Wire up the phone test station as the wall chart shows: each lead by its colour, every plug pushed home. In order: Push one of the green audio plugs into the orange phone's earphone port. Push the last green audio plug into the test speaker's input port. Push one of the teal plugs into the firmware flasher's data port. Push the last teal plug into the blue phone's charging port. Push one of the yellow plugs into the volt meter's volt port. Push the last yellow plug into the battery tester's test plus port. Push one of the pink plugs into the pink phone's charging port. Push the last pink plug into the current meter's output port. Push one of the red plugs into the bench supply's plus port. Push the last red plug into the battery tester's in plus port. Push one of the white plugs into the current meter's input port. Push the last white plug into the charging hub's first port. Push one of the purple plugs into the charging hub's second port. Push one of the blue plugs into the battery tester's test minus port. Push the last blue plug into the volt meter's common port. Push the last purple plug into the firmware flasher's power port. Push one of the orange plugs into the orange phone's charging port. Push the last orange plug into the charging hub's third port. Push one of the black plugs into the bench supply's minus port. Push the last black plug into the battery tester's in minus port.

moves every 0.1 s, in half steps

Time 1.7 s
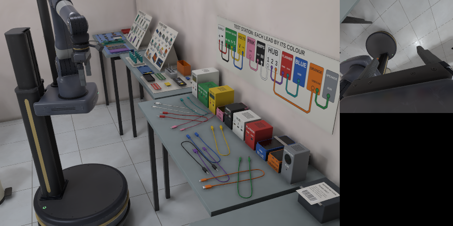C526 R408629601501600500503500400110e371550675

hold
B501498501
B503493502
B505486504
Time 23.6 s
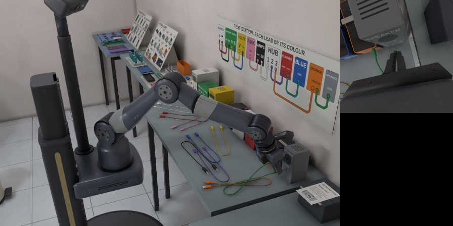C526 R596696518541590515533500406008e498617544

hold
hold
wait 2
R501498502
R505498501
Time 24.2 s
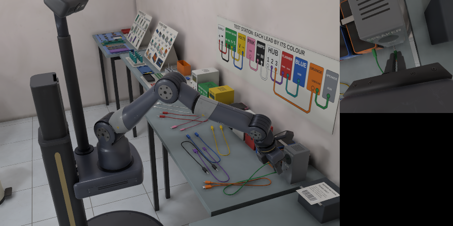C526 R596696518541590515533500406008e498617544

R509498504
R513498506
R513496506
R515498505501500497500
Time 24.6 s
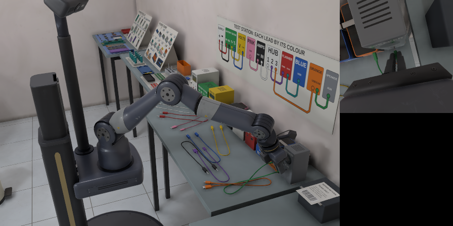C526 R599696519540590515533500406008e500619544

R521498508502500492500
R527498510503500489500
R523496507501500497500
R516494504495500508500
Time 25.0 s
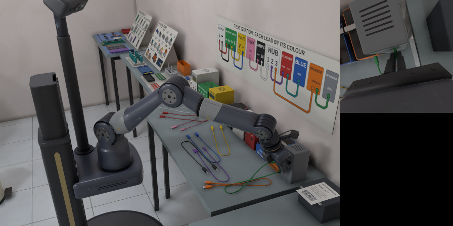C526 R601696520540590515534501406008e502622544

R512496504497500502500
R512498504501500490500
hold
hold
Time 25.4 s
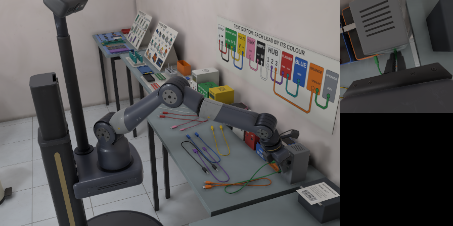C526 R601696520540590515534500406008e502622545

R503496501
R495496499
hold
R495496499
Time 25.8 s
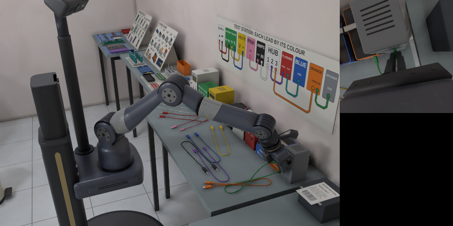C526 R601696520542590515534500406008e501620545

R496496500502500499500
hold
hold
R495496499500500500510
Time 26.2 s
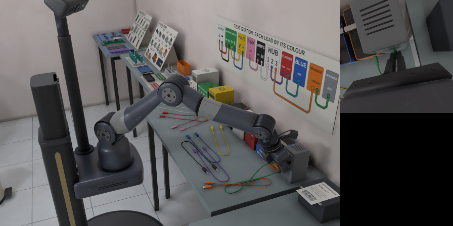C526 R601696520542589515534500406008e501620545

R495496499500500500507
hold
hold
R498496501
R496482500
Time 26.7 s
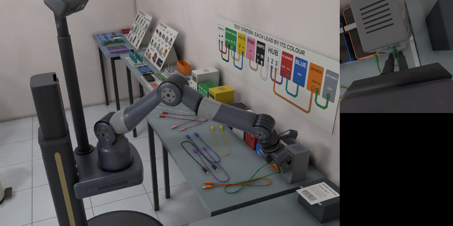C526 R600696519542589515534500406015e501620544

R490464503
R478446522500498500500
R466440548500494500500
R457458577500490500500
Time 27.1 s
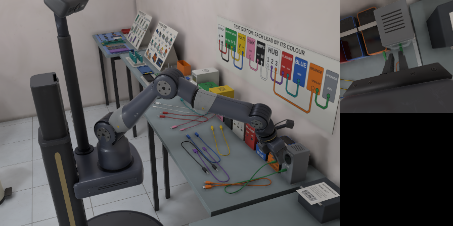C526 R596686524542589516535500407015e496613548

R452484599500486500500
R450498607500482500500
R452498606500480500500
R452498606501480502500
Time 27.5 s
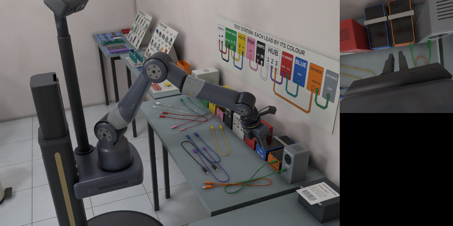C526 R586684547540589521547500412015e486601558

R452498606499478503503
R452500603499478503500
R452500603500478500500
R452498603500476500500
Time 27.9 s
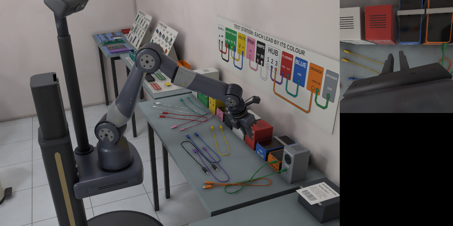C526 R576684570536590526560499420018e479595567

R452498603501474502500
R454498602501474502500
R455500599501474502500
R455498599500474500500
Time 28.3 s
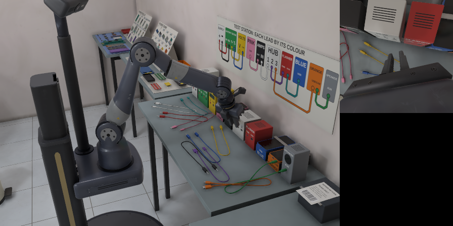C526 R566684592529590532575500433018e473591574

R454500602500474500500
R454498602501474502500
R455498599501474502503
R455498599500474500500
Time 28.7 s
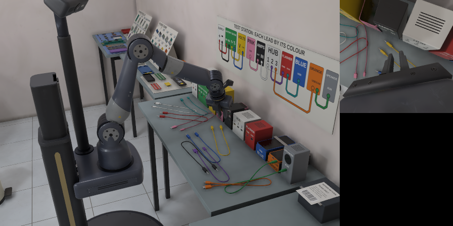C526 R556684615522590537586500449020e469590581

R453500600500472500500
R455500599501472502500
R455498599501474502500
R454498602500474500500
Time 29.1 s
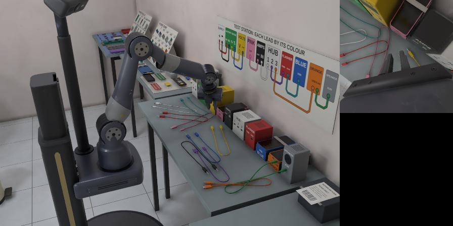C526 R546684637514590540595500468021e468590588

R454498602500474500500
R456498601500476500500
R456498601503476501500
R454498602503476501500
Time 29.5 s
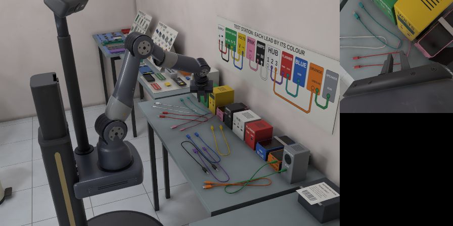C526 R536684660506591542599500486021e468592596

R455500599500476500500
R454498602500478500500
R454498602500480500503
R455498604500480500500
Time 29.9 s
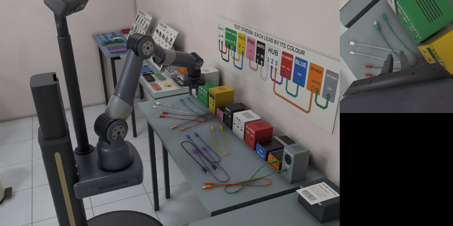C526 R526684683499591542600500503024e469596607

R455498604503480501500
R453502605503482501500
R456508598502486499500
R465532577500490500500
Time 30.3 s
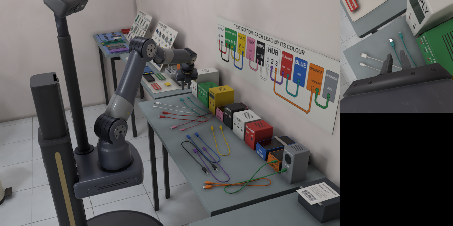C526 R516685706493591541599500516024e469603620

R476552549500494500500
R489550521
R498534504
R501514497503500501500
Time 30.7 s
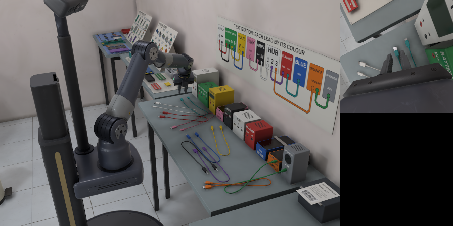C526 R513695713492591541598500519024e471608626

hold
hold
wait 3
R500498496
hold
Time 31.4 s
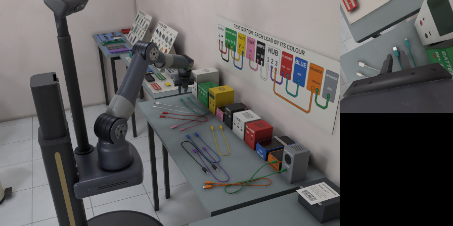C526 R513696713492591541598500519024e471608626

hold
hold
R497508499500498500500
R496522500
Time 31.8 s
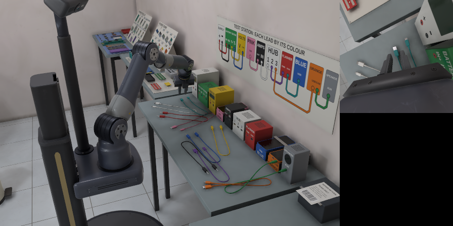C526 R513697713491591541598500520024e471608626

R495534499500496500500
R493538500
R496534500500498500500
R497530499500498500500
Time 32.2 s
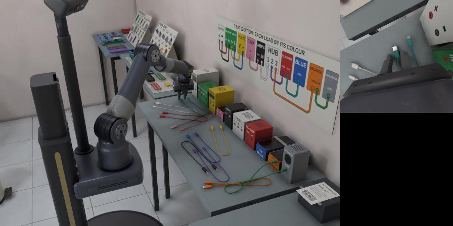C526 R512705713490591541598501522024e472611629

R501520497
R501510497
R498504497
hold
hold
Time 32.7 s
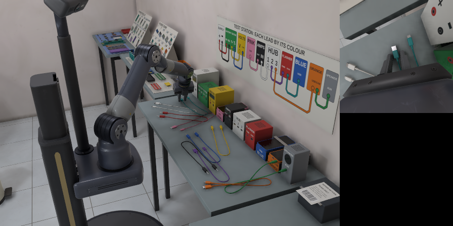C526 R512707713490591541598500522023e473612629

R498504497500500500476
hold
hold
hold
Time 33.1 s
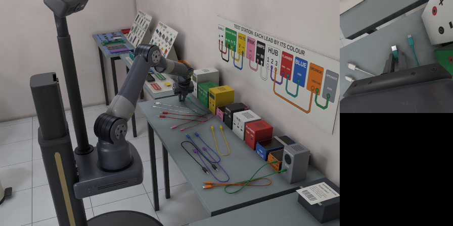C526 R512707713490590541598500522013e473612629

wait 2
R501488497
R500468496
R499434491
R496416481
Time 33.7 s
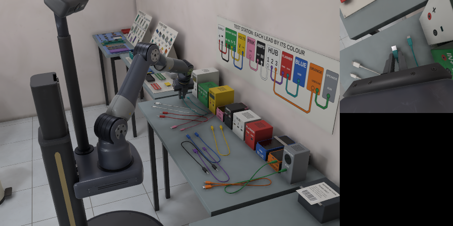C526 R512700712491591541598500522013e471609627

R479430454500506500500
R462456425500510500500
R453480409500514500500
R451492406498516501500
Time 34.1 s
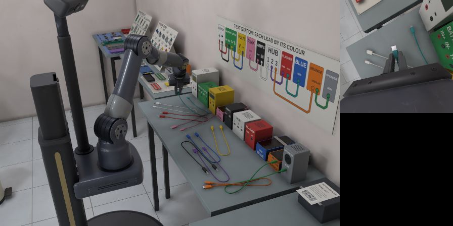C526 R505690699494590542599500515013e463597614

R451498406498518501500
R451498406500520500500
R454498404500522500500
R460498403500522500500
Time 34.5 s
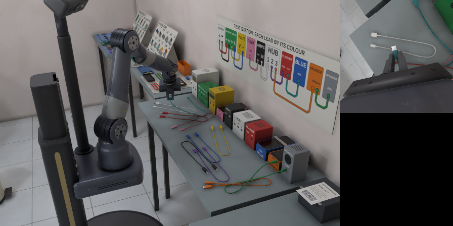C526 R495690679500590543600500500013e452587599

R469498402498522501500
R478498401498522501500
R489498399500524500500
R499500398500524500500
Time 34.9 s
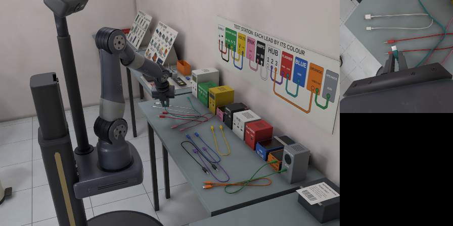C526 R490689657507590542598500483013e441583583

R509500402497526499500
R512500404497526499500
R518500401498526501500
R523500402500526500500
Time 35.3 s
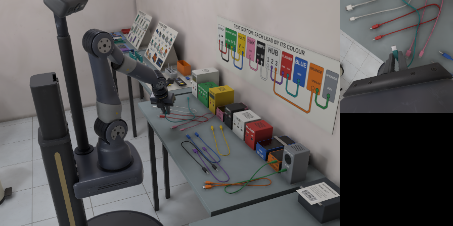C526 R492689636515590540593500464013e431582573

R529500404500528500500
R534500405497528499500
R534500405497526499500
R535500407497526499500
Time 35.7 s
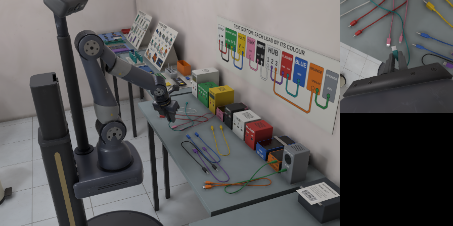C526 R499689615523590537584500446013e423583571

R539500409498526501500
R546500409498526501500
R555498413499526498500
R565498422499526498500
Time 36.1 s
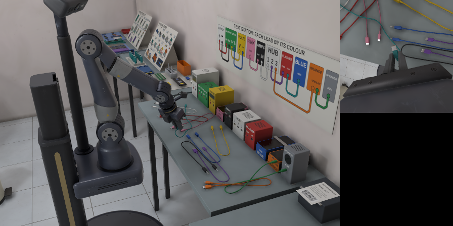C526 R508689596529590532573501431013e425582574

R577498430498526501500
R584500438498526501500
R591500450499524498500
R598498458499524498500
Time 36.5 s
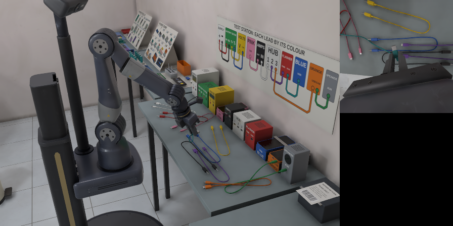C526 R525689583535590525558501419013e439582574

R600498468499522498500
R601498474499522498500
R602498476499520498500
R603500478499520498500
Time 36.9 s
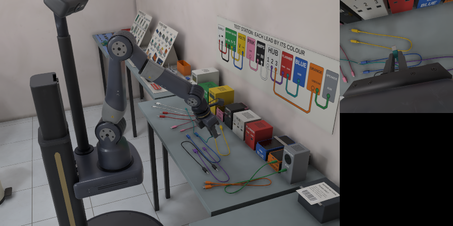C526 R547689577538590519545500410013e456585572

R604502482499518498500
R601508486501516497500
R590518495502510499500
R575528504
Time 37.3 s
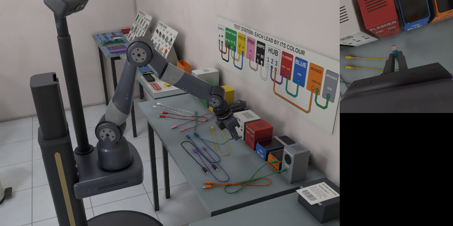C526 R568691573540590515534500406013e474592571

R550526510
R526518508
R509508504
hold
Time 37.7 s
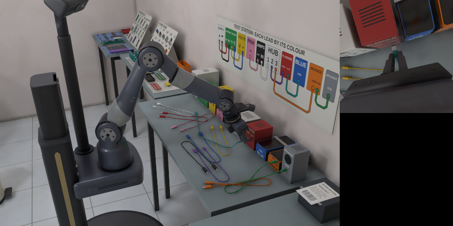C526 R576696575540590515534500406013e481596571

hold
hold
hold
hold
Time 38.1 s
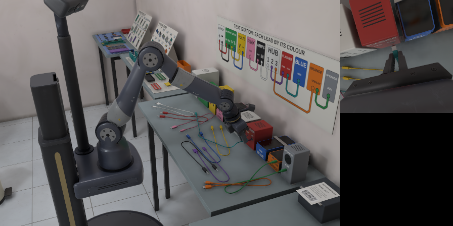C526 R576696575540590515534500406013e481596571

R498498501
hold
hold
hold
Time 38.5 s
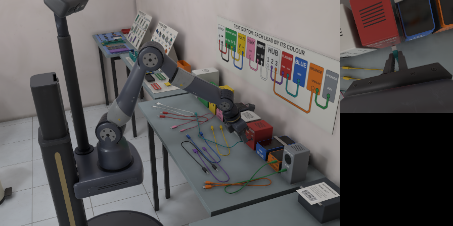C526 R576696575540590515534500406013e481596572

hold
R504500502
R509502504
R517502506
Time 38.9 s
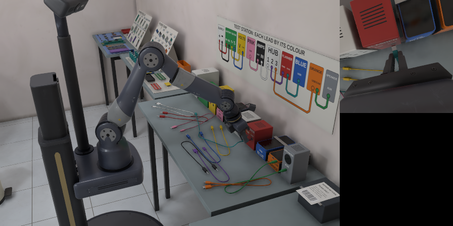C526 R577696576540590515534500406013e482596572

R524500509501500497500
R528498511502500492500
R531500512503502489500
R524498509501500497500
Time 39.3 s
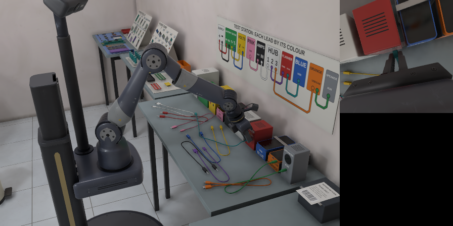C526 R581697577543589515533500406013e484598572

R517496506498500508500
R517496506499500503500
R517500506501500490500
hold
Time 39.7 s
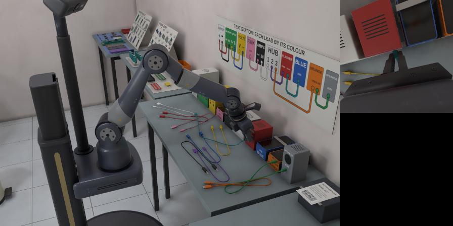C526 R581696577539591514534500406013e486599573

R517500506502500492500
hold
R517498506
R515498505
R507498503
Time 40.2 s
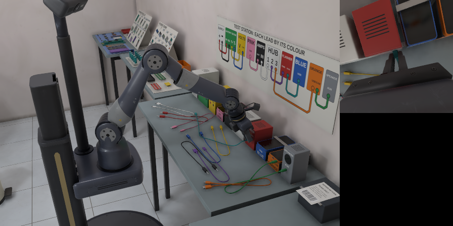C526 R581696577540591514533500406013e485599572

R497498499
R496498498
R497498499
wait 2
R497498499
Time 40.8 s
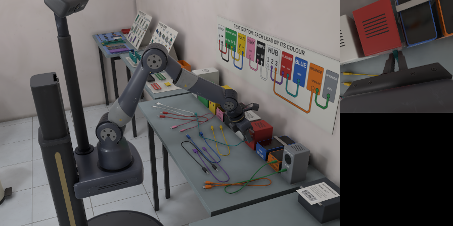C526 R581696577542590515533500406013e484598572

R497498499502500499510
R497498499500500500507
R497498499500500500500
hold
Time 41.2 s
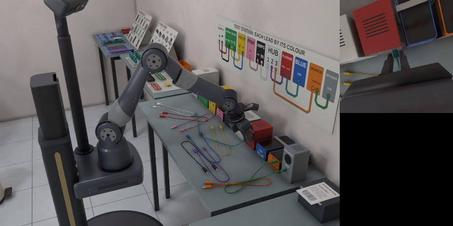C526 R581696577542590515533500406020e484598572

R497496499
R496482498
R491464501
R478446518500494500500
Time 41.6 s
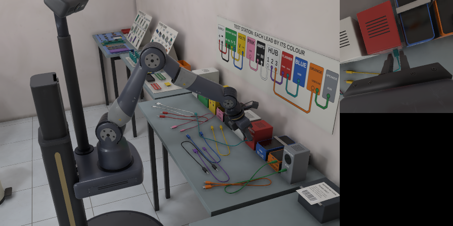C526 R580693577542590515533500406020e482596572

R466438541499488498500
R457458565501476497500
R452486580502464499500
R451498585503456498500
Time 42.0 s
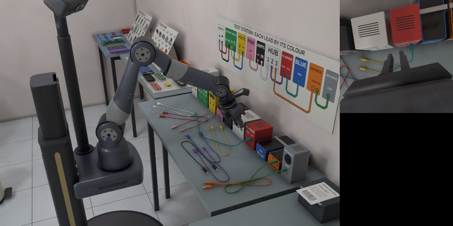C526 R571684590540589522549500413020e473591576

R453498584503454498500
R456498582503450498500
R457500580503448498503
R458500579503448498500
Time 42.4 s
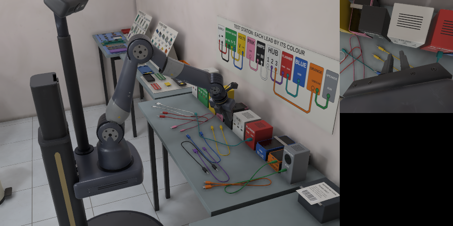C526 R562684608531588537577500436020e470590579

R456500578503448498500
R457498577506448499500
R457498577506446499500
R459500576504448500500
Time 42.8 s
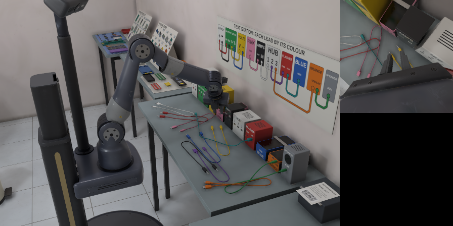C526 R553684626515586549596500472023e471591582

R458500574504448500500
R459498576505448501500
R457498580505450501503
R457498580504452500500
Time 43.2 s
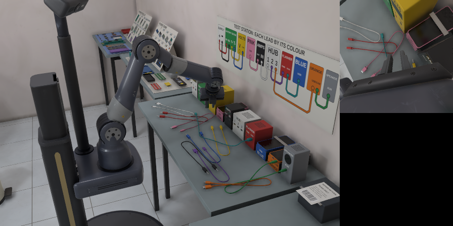C526 R544684643495584554600500510026e475594588

R455500581503452501500
R454502583504456502500
R454510583504462502500
R465532565503474501500
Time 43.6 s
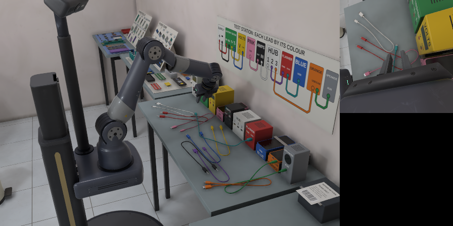C526 R534685661477583550591500542026e479598598

R474552546503486501500
R487550522503494501500
R496536505
R499518498
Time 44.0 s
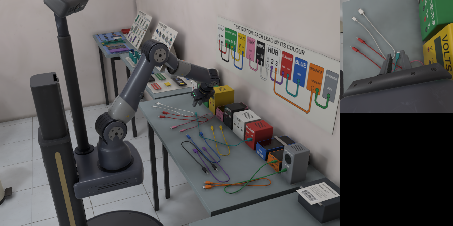C526 R530695668473582550587500549026e483602603

hold
hold
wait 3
R500498496
hold
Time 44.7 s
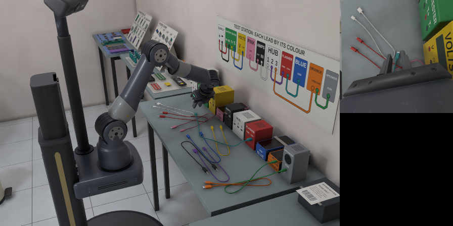C526 R530696668473582550588500548026e483602603

hold
hold
R499504498497506499493
R499510498496514498500
